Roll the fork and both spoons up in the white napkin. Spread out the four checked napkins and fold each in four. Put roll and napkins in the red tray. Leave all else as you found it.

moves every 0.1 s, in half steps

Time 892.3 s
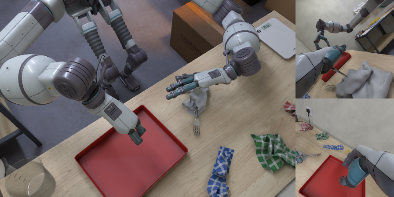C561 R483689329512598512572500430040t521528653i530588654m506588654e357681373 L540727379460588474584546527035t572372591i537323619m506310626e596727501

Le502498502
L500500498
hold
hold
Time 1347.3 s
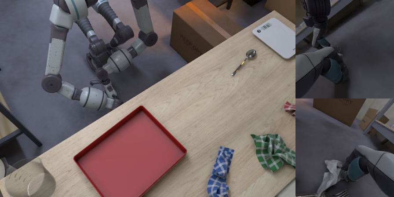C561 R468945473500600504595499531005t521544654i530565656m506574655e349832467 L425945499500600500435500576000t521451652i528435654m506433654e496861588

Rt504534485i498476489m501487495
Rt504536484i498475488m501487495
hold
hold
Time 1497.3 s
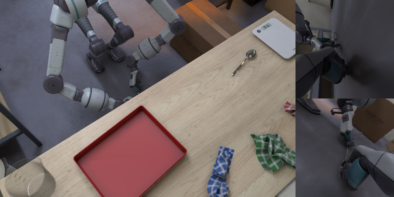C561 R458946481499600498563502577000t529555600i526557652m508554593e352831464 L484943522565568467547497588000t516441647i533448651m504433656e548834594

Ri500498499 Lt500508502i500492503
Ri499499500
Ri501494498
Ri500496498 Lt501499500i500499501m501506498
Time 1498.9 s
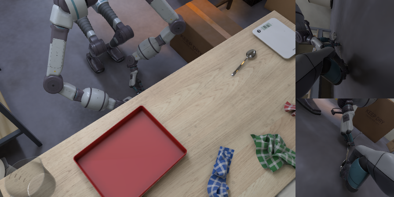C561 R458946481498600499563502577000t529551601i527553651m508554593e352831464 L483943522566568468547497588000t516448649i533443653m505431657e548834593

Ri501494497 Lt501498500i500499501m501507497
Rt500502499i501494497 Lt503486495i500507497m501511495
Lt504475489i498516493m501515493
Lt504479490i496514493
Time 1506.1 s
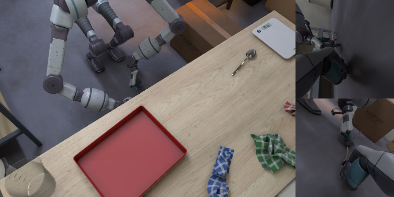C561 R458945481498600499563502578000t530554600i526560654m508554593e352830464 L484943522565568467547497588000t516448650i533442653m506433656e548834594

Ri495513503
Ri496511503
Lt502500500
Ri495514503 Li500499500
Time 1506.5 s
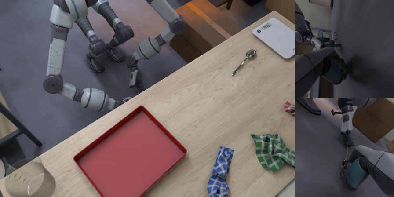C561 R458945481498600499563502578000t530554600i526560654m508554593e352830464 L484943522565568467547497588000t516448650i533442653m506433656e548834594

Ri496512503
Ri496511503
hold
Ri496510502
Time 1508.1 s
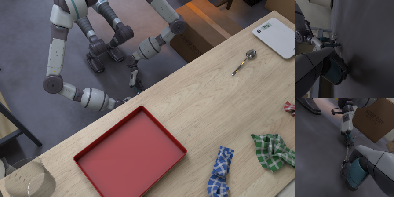C561 R458945480498600498563502578000t530554600i526560654m508554593e352830464 L484943522565568467547497588000t516448650i533442653m506434656e548834594

hold
Li500499501
Ri496510502
hold
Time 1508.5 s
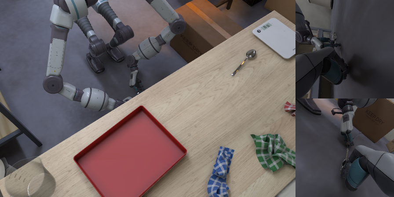C561 R458945480498600498563502578000t530554600i526560654m508554593e352830464 L484943522565568467547497588000t517448650i533442654m506434656e548834594

hold
Ri496511503
hold
hold
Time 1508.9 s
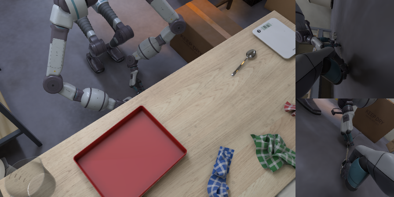C561 R458945481498600498563502578000t530554600i526560654m508554593e352830464 L484943522565568467547497588000t517448650i533442654m506434656e548834594

Ri496510502
hold
hold
hold
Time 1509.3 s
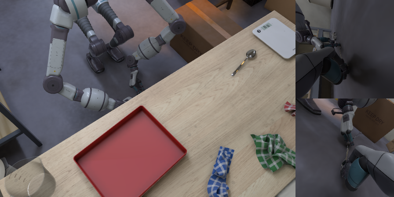C561 R458945480498600498563502578000t530554600i526560654m508554593e352830464 L484943522565568467547497588000t517448650i533442654m506434656e548834594

Ri496511503
hold
hold
Ri496510502
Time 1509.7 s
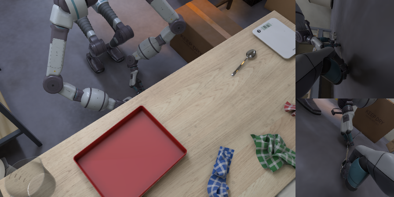C561 R458945481498600498563502578000t530554600i526560654m508554593e352830464 L484943522565568467547497588000t517448650i533442654m506434656e548834594

hold
hold
hold
Ri496511503 Li499500500
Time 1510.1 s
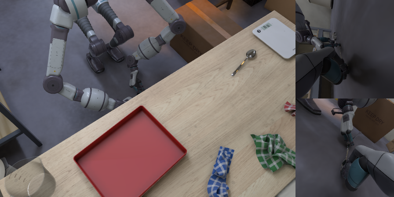C561 R458945481498600498563502578000t530554600i526560654m508554593e352830464 L484943522565568467547497588000t517448650i533442654m506434656e548834594

hold
Ri496510503
hold
Ri497509502
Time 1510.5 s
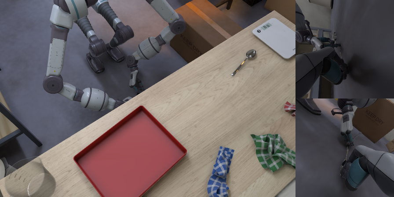C561 R458945481498600498563502578000t530554600i526561654m508554593e352830464 L484943522565568467547497588000t517448650i532441654m506434655e548834594

Ri496513503
Ri496514503
Ri497508502
Ri496514504
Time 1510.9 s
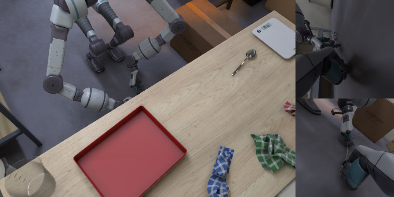C561 R458945481498600499563502578000t530554600i526562654m508554593e352830464 L484943522565568467547497588000t517448650i532441654m506434655e548834594

Ri497506502 Li501500500
Ri497506502
hold
Ri497506502
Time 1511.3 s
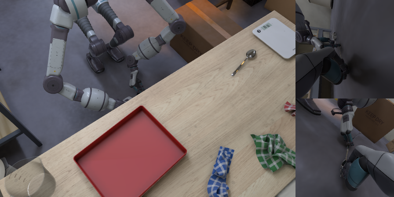C561 R458945481498600499563502578000t530554600i526560654m508554593e352830464 L484943522565568467547497588000t517448650i533442654m506434655e548834594

Ri497509502
Ri497508502
Ri497507501
hold
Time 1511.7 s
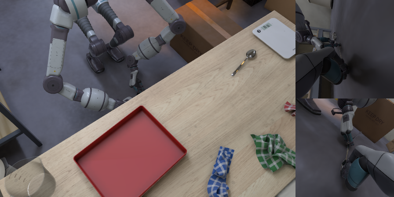C561 R458945481498600498563502578000t530554600i526560654m508554593e352830464 L484943522565568467547497588000t517448650i533442654m506434655e548834594

hold
Ri497508502
Ri497509502
hold
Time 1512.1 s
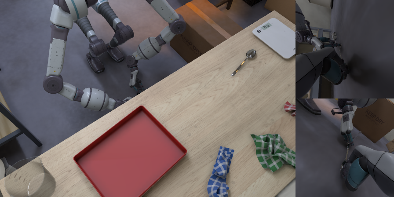C561 R458945481498600498563502578000t530554600i526560653m508554593e352830464 L484943522565568467547497588000t517448650i533442654m506434655e548834594

Li499500500
hold
Ri497509502
hold
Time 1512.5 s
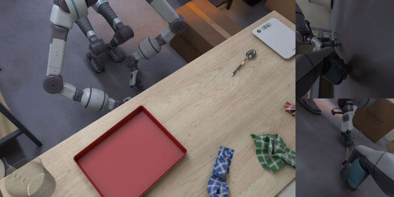C561 R458945481498600498563502578000t530554600i526560654m508554593e352830464 L484943522565568467547497588000t517448650i532441654m506434655e548834594

Ri497510502
hold
hold
hold
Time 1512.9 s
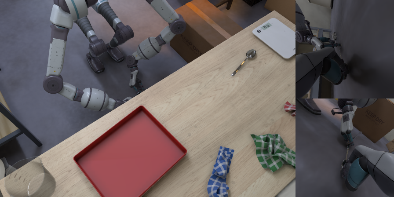C561 R458945481498600498563502578000t530554600i526560654m508554593e352830464 L484943522565568467547497588000t517448650i532441654m506434655e548834594

hold
Li501500500
Ri497511503
hold
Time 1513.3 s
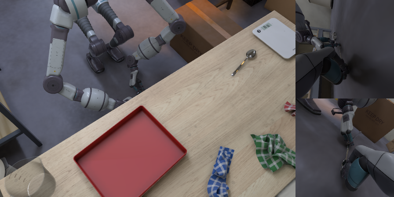C561 R458945481498600498563502578000t530554600i526560654m508554593e352830464 L484943522565568467547497588000t517448650i533442654m506434655e548834594

Ri497510502
Ri497509502
Ri497510502
Ri497508502
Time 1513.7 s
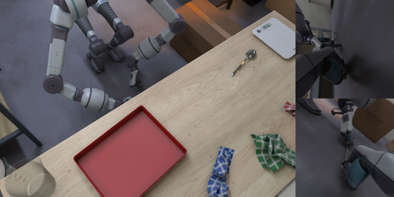C561 R458945481498600499563502578000t530554600i526561654m508554593e352830464 L484943522565568467547497588000t517448650i533442654m506434656e548834594

Ri496514504
Ri497507502
Ri497506502
hold
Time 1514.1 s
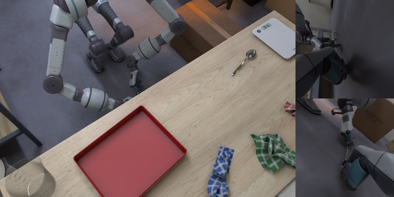C561 R458945481498600499563502578000t530554600i526561654m508554593e352830464 L484943522565568467547497588000t517448650i533442654m506434655e548834594

Ri498506502
Ri497509502 Li499500500
Ri497508502
Ri497509502
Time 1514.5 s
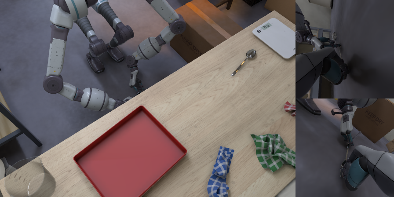C561 R458945481498600499563502578000t530554600i526561654m508554593e352830464 L484943522565568467547497588000t517448650i532441654m506434655e548834594

Ri497510502
Ri497509502
Ri499501500
Ri499499500
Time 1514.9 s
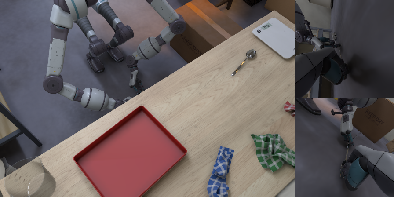C561 R458945481498600499563502578000t530554600i526562653m508554593e352830464 L484943522565568467547497588000t517448650i532441654m506434655e548834594

Ri500497500
Ri500497500
Ri500496499
hold
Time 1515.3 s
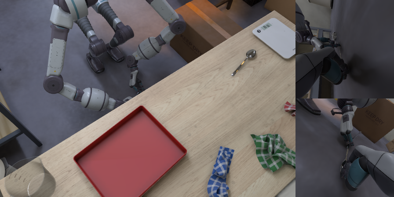C561 R458945481499600499563502578000t530554600i526558653m508554593e352831464 L484943522565568467547497588000t517448650i532441654m506434655e548834594

Ri500497498
Ri500496498
hold
Ri500498499
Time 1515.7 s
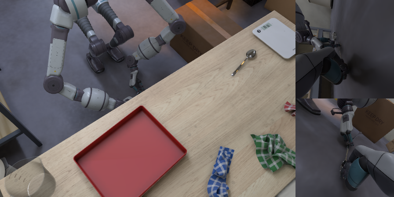C561 R459946481499600499563502577000t530554600i526557652m508554593e352831464 L484943522565568468547497588000t517448650i532441654m506434655e548834594

Ri500497499
hold
Ri500496498 Li501500500
Ri501493497
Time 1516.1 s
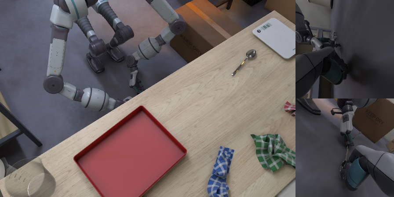C561 R458946481499600499563502577000t530554600i526557652m508554593e352831464 L484943522565568468547497588000t517448650i532441654m506434656e548834594

hold
hold
Ri501492496
Ri502491496 Li499500500
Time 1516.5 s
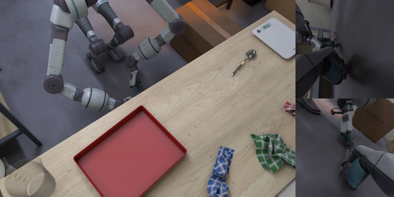C561 R459946482499600499563502577000t530554600i527555652m508554593e352831464 L484943522566568468547497588000t517448650i533441654m506433656e548834594

hold
Ri502491496
Ri501491495
Ri501488495
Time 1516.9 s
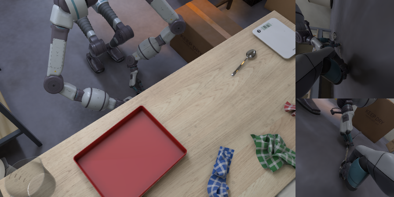C561 R459946481498600499563502577000t530554600i529553651m508554593e353831464 L484943522566568468547497588000t517448650i532440654m506433656e548834593

hold
Ri501492496 Li500501499
Ri503489494
Rt500502499i502490494
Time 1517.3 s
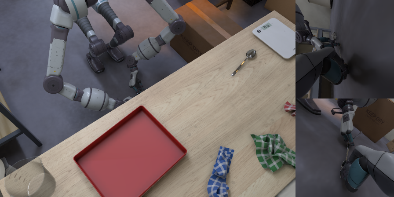C561 R458946481498600498563503577000t529551601i527553651m508554593e352831464 L483943522566568468547496588000t517449650i532443653m506432656e548834593

Ri502490495 Li500499501
Rt500502499i501494497
hold
Ri501495498
